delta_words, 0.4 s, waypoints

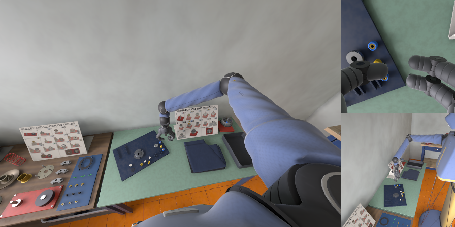R -43 871 572, 1 100 -2, 100 0 9, 26, tips 0 -25 159, 15 24 160, -15 23 160. Base. Camera 1733, 0 69 72, 100 0 0

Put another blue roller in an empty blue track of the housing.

R left 53 down 42 away 21 tipaway 1 ccw 4 close 1t500500499i500500500m500500500 B500500500
